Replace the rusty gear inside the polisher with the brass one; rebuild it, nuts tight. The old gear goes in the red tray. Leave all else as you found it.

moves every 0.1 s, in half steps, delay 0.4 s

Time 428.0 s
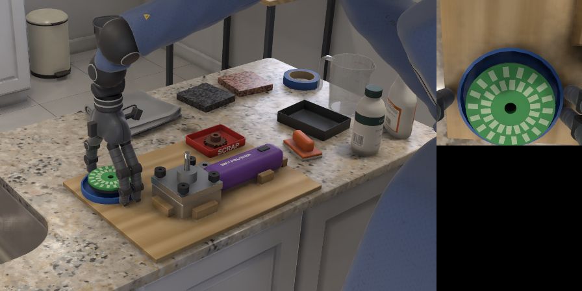C529 R451714597500600500565500424134t500420677i515577678m485575678e555583602

Rt500499500i500499500m500499500
Rt500503501i500497501m500495501
Rt500508502i500493502m500491502
Rt500513502i500489502m500489502
hold
Rt500513501i500489501m500489501
hold
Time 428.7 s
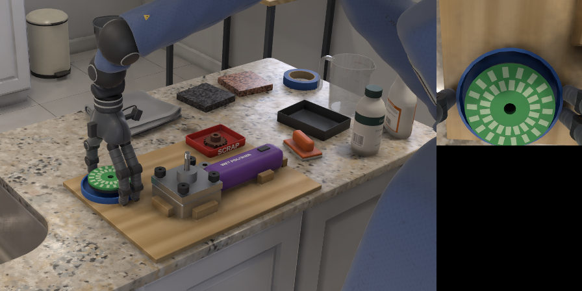C529 R451715597500600500565500424127t500423677i515573678m485573678e555583602

R501494496
R500480498
R503460496
R509440495
R519424493
R530414490e538454489
R540412487e546448488
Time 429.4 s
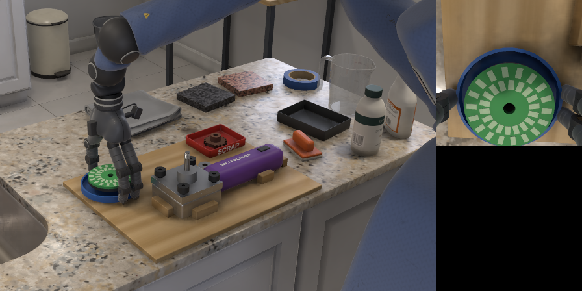C529 R451713597500600500565500424124t500425677i515571678m485571678e555582601

R553420483e553450493
R563428480e562454502
R571438479e566458507
R578450478e571464510
R586464475e574470516
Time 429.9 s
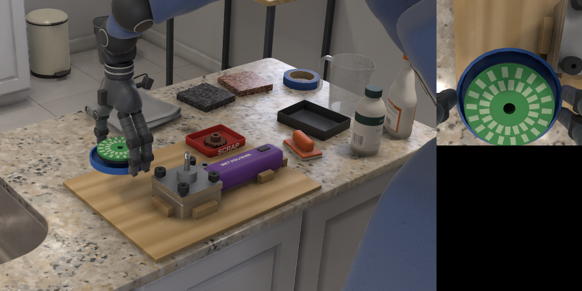C529 R457695596500600500565501424124t500425677i515571678m485571678e565571599

R588480474498500498500e572480520
R582490475e566486521
R572498477e554492519
R553502483e538498517
R534504488e522502513
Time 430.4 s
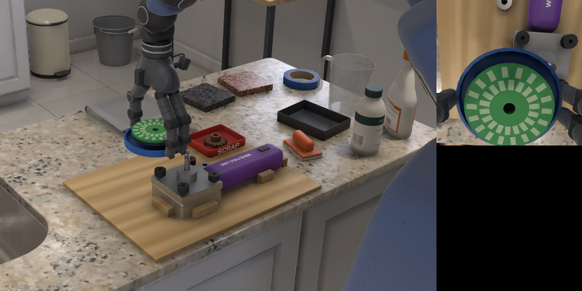C529 R476681591499600501565501424124t500425677i515571678m485571678e585559601

R515502494e507502507
R505498497e499502504
Re498502502
hold
R501498496
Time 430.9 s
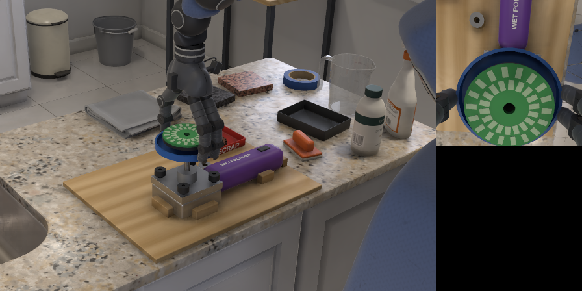C529 R493681587499600500565500424124t500425677i515571678m485571678e598557605

R501502496
R503508494
R501510496
R501510496
R500510498
R501508496
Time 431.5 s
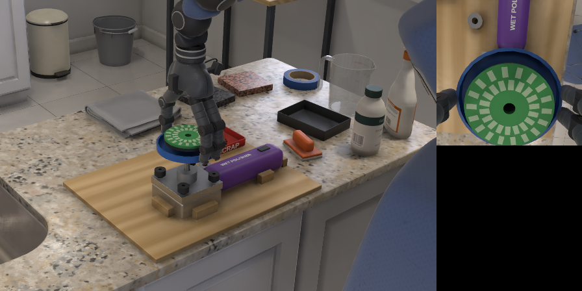C529 R494682587500600500565500424124t500425677i515571678m485571678e598557606

R501504496
hold
hold
R501504496
R501512496
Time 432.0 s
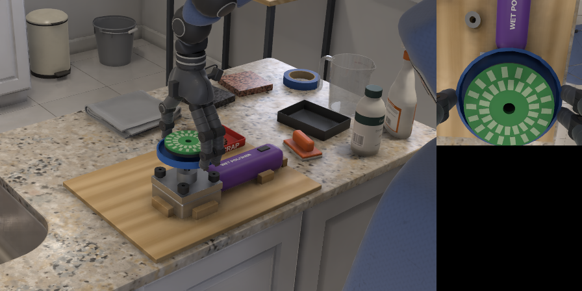C529 R494685587500600500565500424124t500424677i515571678m485571678e597558607

R500518498
R500518498t500514502i500492501m500491501
R501520496
R501526496
R500528498
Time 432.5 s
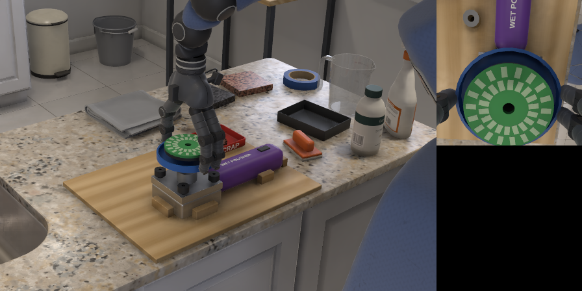C529 R494688586500600500565500424124t500424677i515571678m485571678e596559608

R500524498e489512507
R501516496e494508503
R503502494e496504501
R503498496e497504504
hold
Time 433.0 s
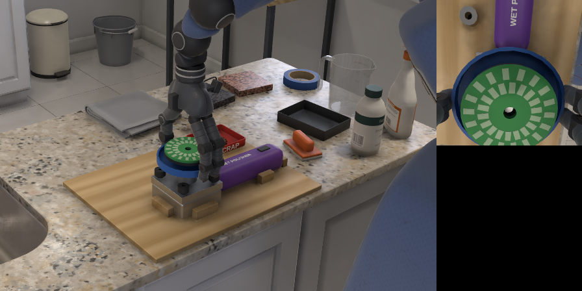C529 R494693587500600500565500424124t500425677i515571678m485571678e595562610

hold
R501496496
R501498496t500510502i500493501m500493501
R501498496500498500500t500503500i500498500m500498500
Rt500499500i500501500m500501500
R501494496500498500500t500498500i500502500m500502500
R500492498t500497500i500504500m500504500
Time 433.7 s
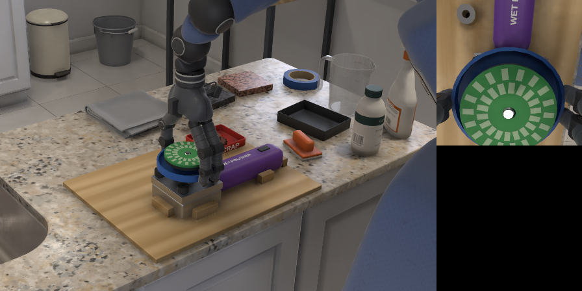C529 R494694587500600500565500424124t500425677i515571678m485571678e594562610

R500484498t500497500i500505500m500505500
R500476498t500491500i500511500m500511500
R499460496t500493500m500510500
R499452496
R501466496
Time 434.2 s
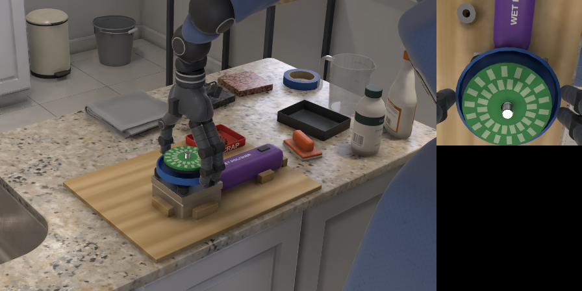C529 R494694586500600500566500425129t500421677i515573678m485573678e594562610

hold
hold
hold
Rt500501500
hold
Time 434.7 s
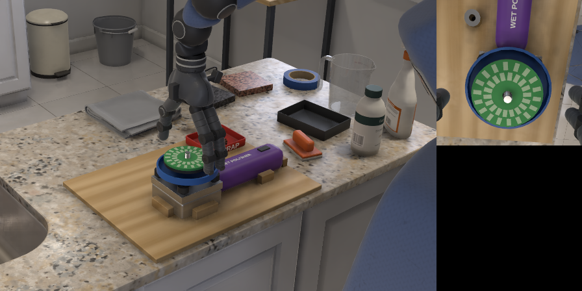C529 R494686586500600500566500425148t500413676i515584678m485585678e597559608

R502486502502490500500t500510500i500492500m500492500
R502470512502472500500t500512500i500488500m500488500e512480484
R510466534502454500500t500511500i500488500m500489500e523474481
R516476557500438500500t500507500i500489500m500489500e528480488
R521488580500426500500t500505500i500489500m500489500e526476483
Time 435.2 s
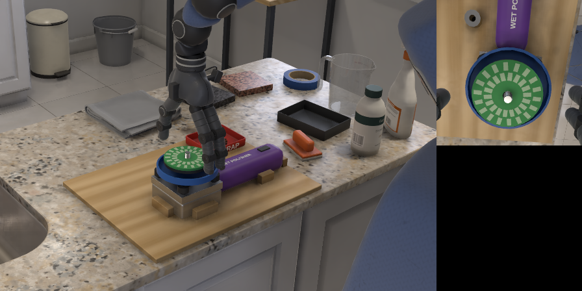C529 R494686586500600500566500425148t500414676i515584678m485585678e597559608

R524494590500420500500t500504500i500488500m500489500e523476479
R524502590502418500500t500506500i500489500m500489500e516482484
R525518586502414500500t500507500i500488500m500489500e508496497
R520538577502414500500t500508500i500488500m500488500e498508512
R513560550502418500500t500509500i500488500m500488500e492536541
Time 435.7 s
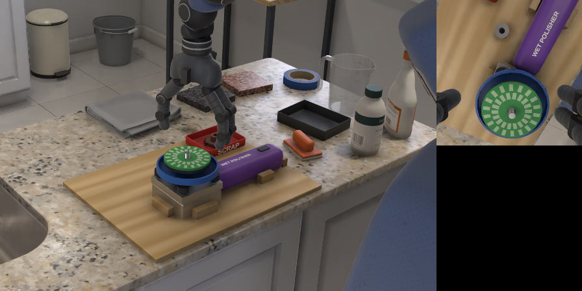C529 R496680596500600500589500454120t500427677i515570678m485570678e603553603

R507576521502424500500t500509500i500488500m500488500e493562570
R504572503502438500500t500509500i500488500m500488500e494572576
R500554498502452502500t500509500i500488500m500488500e495564564
R499526496502474502500t500509500i500488500m500488500e497538536
Rt500511500i500488500m500488500e498516514
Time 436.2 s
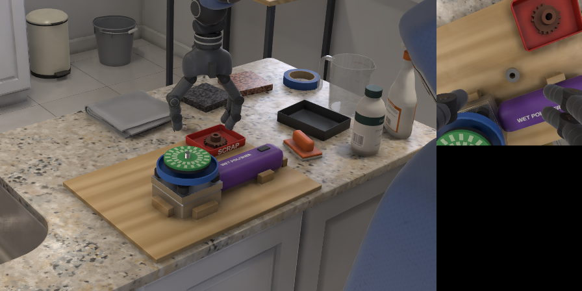C529 R502686618500600500596500527093t500437677i515552678m485553678e605553604

Rt500512500i500494500m500494500
Rt500512500i500495500m500494500
Rt500512500
Rt500501500m500498500
R501500496t500503499i500496499m500496499
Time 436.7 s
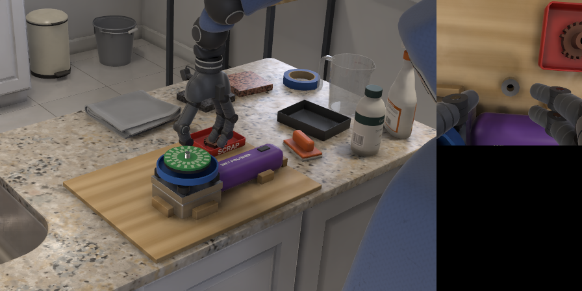C529 R503700620500600500576500565060t500452677i515533678m485535678e605564616

R501514496t500503500i500500499m500499500e495526522
R501532496500500498500t500505500i500501500e492548541
R500546498t500505500i500502500m500501500e491564551
R500552498t500502499i500499500m500499499e493568552
R501544496t500506498i500495499m500495499e496560544
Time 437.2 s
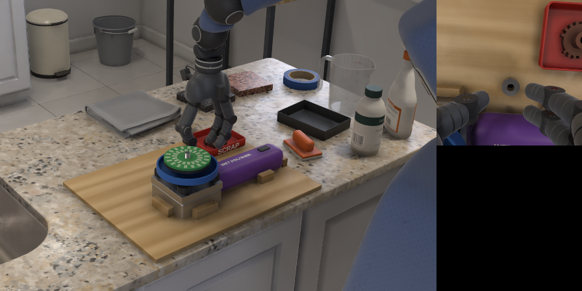C529 R503700620500600500576500565043t500463677i515528678m485529678e605564616

R501530496t500501500i500500501m500501500e496546532
R501514496i500501501e497528520
Rt500499501i500503501m500503501
hold
hold
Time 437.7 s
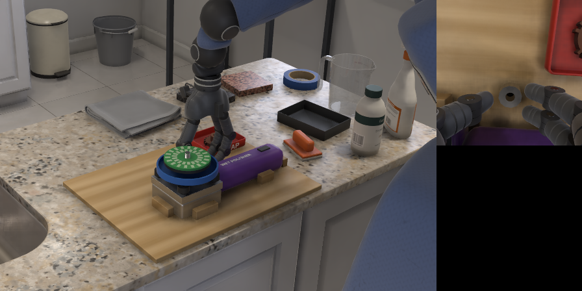C529 R503710620501600500576500565036t500469676i515528678m485528678e603578627

R498500498t500504500i500494500m500495500e501514508
Re502522514
R498502498t500504501m500495500e502528518
Rt500504501i500494500m500495500e502524516
R501500496t500505500i500494500m500495500
